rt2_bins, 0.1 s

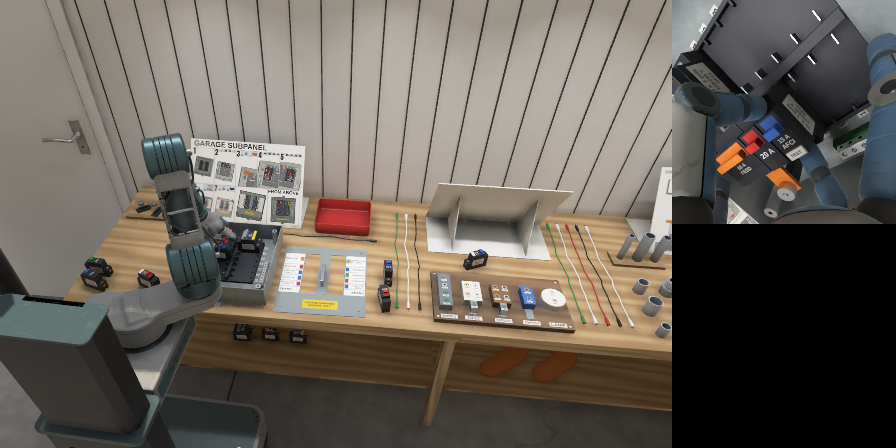R 456 -66 870, 20 -18 -96, -3 98 -18, 48, tips 0 -34 156, 98 0 156, 0 33 157, -97 0 156. Base. Camera -621 -589 1939, 76 9 -65, 13 -99 1

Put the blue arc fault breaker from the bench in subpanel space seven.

0 128 127 130 128 128 128 240 128 128 128 128 128 128 128 128 128 128 128 128 128 128 128
